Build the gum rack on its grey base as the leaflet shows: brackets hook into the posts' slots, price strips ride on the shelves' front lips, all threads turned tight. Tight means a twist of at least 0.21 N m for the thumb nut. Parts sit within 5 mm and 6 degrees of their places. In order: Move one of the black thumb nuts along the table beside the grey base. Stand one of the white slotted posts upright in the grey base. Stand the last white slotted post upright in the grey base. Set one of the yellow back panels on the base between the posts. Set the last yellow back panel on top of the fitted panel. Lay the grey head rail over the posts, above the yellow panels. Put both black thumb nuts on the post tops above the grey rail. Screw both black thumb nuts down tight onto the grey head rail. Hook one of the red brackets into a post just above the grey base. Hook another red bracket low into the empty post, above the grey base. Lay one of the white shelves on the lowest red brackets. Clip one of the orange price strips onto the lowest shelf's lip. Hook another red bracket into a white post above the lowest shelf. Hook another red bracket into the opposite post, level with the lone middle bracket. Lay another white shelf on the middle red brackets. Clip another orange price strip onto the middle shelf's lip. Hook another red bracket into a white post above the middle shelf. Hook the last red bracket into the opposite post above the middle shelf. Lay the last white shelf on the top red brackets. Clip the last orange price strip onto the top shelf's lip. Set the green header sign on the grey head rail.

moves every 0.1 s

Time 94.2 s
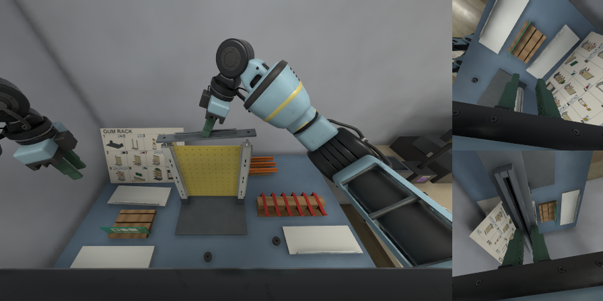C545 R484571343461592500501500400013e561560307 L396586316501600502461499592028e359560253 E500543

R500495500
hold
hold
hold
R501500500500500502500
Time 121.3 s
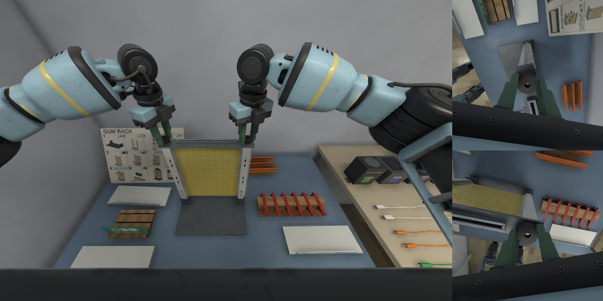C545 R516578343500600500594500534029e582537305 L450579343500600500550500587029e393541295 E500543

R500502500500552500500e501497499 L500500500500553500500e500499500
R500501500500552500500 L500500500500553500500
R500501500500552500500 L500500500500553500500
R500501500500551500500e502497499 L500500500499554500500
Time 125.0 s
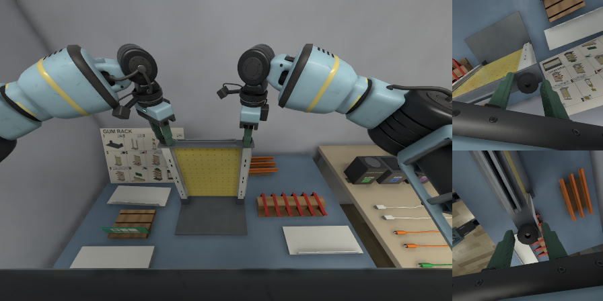C545 R516578342499600500510500599043e583539305 L450579342500600499414501551043e392539294 E500543

R500500500500448500500 L500499500500446500500
R500500500500448500500e500500500 L500500500500447500500
R500500500500448500500 L500500500500447500500
R500500500501449500500 L500500500500446500500
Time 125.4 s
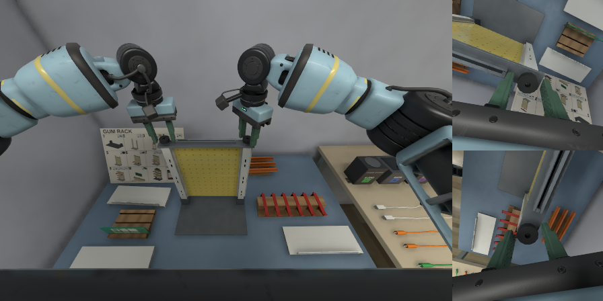C545 R516578342499600500437499578043e582539305 L450579342501600500404500474043e392537294 E500543

R500501500500449500500 L500500500500446500500
R500500500500448500500e499500500 L500500500500447500500
R500500500500448500500 L500500500500451500500
R500500500500448500500 L500500500500469500500
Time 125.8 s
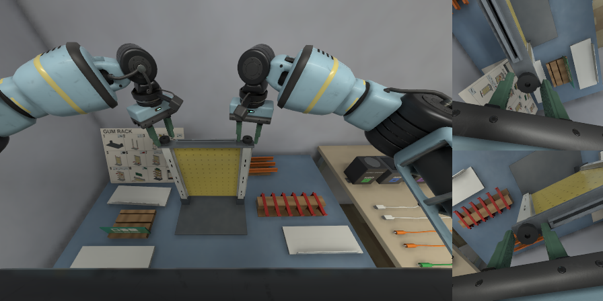C545 R516578342499600500402499521043e582540305 L450579343501600500442500419043e392536294 E500543

R500501500500452500500 L500501500500488500500
R500500500500470500500
R500500500500489500500
hold
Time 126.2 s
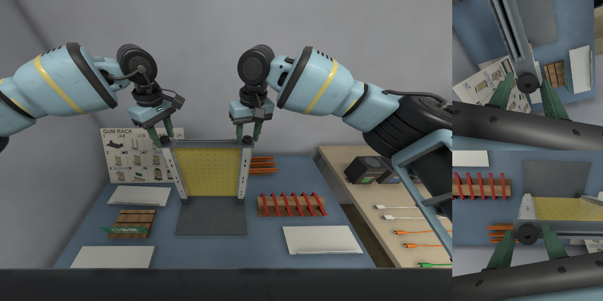C545 R516578342499600500403499475043e582541305 L450579343500600500451500413043e392536294 E500543

hold
R500500500500501500484 L500500500500501500484
hold
hold
L500500500500500500495
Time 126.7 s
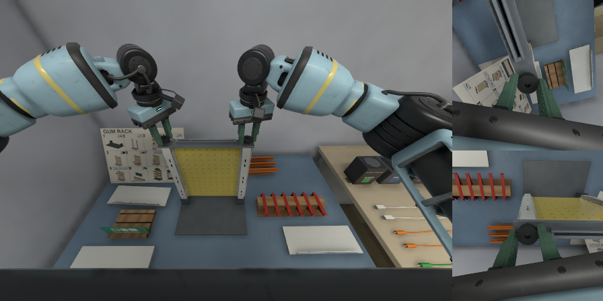C545 R516578342499600500403499476031e582541305 L450579343500600500450500413030e392536294 E500543

R500500500500503500494 L500500500500503500500
R500500500500521500500e501496500 L500500500500522500500
R500500500500541500500 L500500500500542500500
R500500500500550500500 L500500500500552500500e501500500
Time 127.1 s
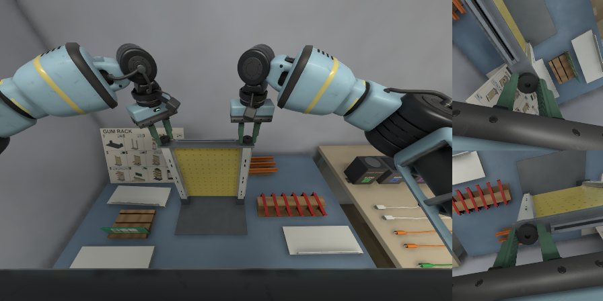C545 R516578342499600500400499507031e582540305 L450579342501600500425500434030e392537294 E500543

R500500500500551500500 L500500500500553500500
R500500500500551500500 L500500500500553500500
R500500500500552500500 L500500500500554500500
R500500500500552500500e500496500 L500500500500554500500
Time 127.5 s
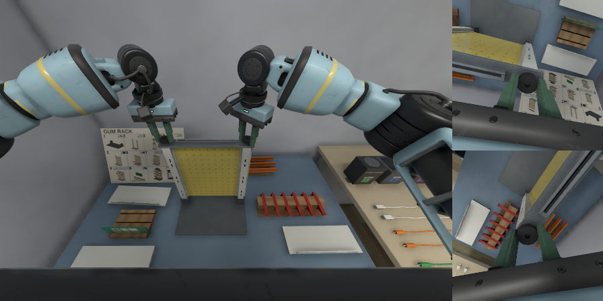C545 R516579343499600500433499574031e582541305 L450579343500600500400501508029e392538294 E500543

R500500500500552500500 L500500500500554500500
R500500500500552500500 L500500500500554500500
R500500500500552500500 L501500500500553500500
R500499500500551500500e500495500 L500500500500553500500
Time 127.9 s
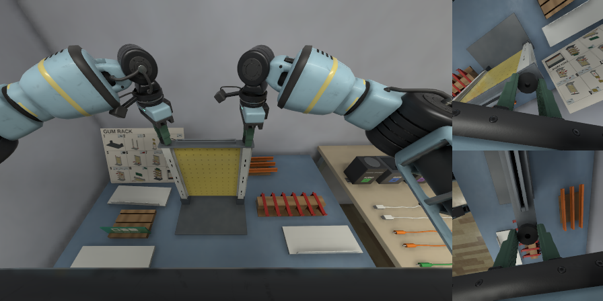C545 R516579343500600501505499600031e582540305 L450579343500600499436501577029e392539294 E500543

R500499500500552500500 L500500500500554500500e499499500
R500499500500552500500 L500500500500554500500
R500499500500551500500 L500500500500553500500
R500499500500551500500e500496499 L500500500500553500500
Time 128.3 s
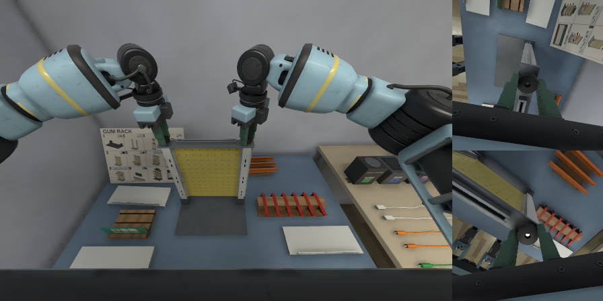C545 R516578342500600501573500568031e582538305 L450579342500600499511501599029e392539294 E500543

R500499499500552500500 L500500500500554500500
R500499499500552500500 L500500500500554500500
R500499500500552500500e500496499 L500499500500554500500
R500499500500552500500 L500499500500553500500
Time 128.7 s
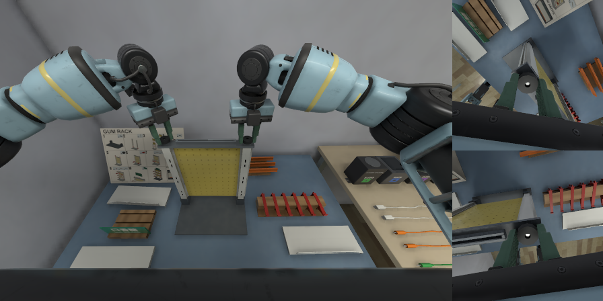C545 R516579342500600500600500498031e582537305 L450579343500600499580500561029e393541295 E500543

R500499500500552500500 L500499500500553500500
R500499499500551500500 L500499499500554500500
R500499499500552500500e501495499 L500499499500554500500
R500499500500552500500 L500499500500554500500
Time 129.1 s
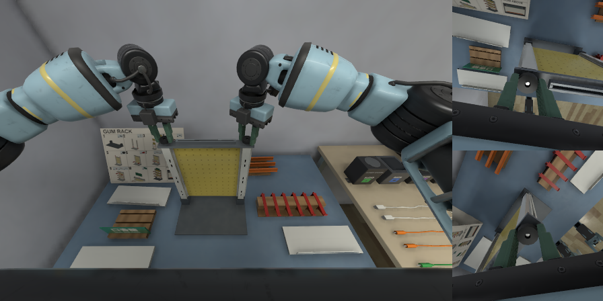C545 R516579342500600500570500428031e582536304 L450579342500600500599500485029e393542295 E500543

R500499500500552501500 L500499500500550500500
R500499500500552500500e501495499 L501499500500531500500
R500499500500548500500 L501499500500511500500e500496500
R500499499500530500500
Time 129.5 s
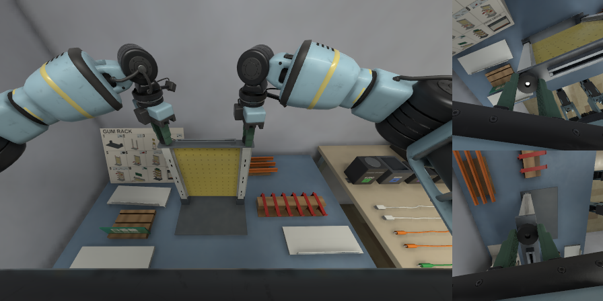C545 R516578342500600500501500400031e583534304 L450579342500600500581500441029e393542295 E500543

hold
R500499500500502500500
hold
L500499499
